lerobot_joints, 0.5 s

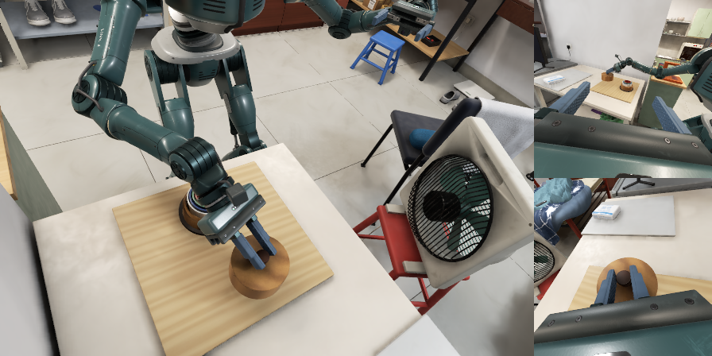R joints 49 33 -34 75 -131 48 -1, 707 -244 131, 79 28 -54, 34 -94 1, 25. L joints 5 54 30 104 -45 83 -58, 391 333 325, 31 -95 -7, -95 -31 -10, 110. Torso joints 310. Base. Camera 858 -447 639, -45 46 -77, 53 83 19
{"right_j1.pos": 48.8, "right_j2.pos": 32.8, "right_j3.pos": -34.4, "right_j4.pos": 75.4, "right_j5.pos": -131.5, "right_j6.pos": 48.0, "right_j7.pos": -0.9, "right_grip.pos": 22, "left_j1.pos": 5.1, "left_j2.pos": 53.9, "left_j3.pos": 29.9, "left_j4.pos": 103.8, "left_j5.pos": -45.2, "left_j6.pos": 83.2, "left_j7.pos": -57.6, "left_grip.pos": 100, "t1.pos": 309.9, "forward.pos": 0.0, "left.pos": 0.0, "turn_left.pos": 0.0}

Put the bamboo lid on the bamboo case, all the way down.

{"right_j1.pos": 37.6, "right_j2.pos": 46.4, "right_j3.pos": -28.7, "right_j4.pos": 104.1, "right_j5.pos": -133.2, "right_j6.pos": 56.6, "right_j7.pos": 13.5, "right_grip.pos": 17, "left_j1.pos": 5.1, "left_j2.pos": 53.9, "left_j3.pos": 29.9, "left_j4.pos": 103.8, "left_j5.pos": -45.2, "left_j6.pos": 83.2, "left_j7.pos": -57.6, "left_grip.pos": 100, "t1.pos": 309.9, "forward.pos": 0.0, "left.pos": 0.0, "turn_left.pos": 0.0}
